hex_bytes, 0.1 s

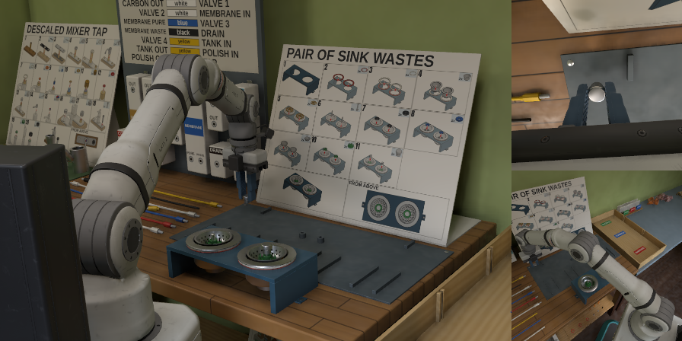R -51 576 1674, 1 100 1, 77 0 -64, 20. Camera 618, -1 29 96, 100 5 0

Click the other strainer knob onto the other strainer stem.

7B382770F800800800E5E
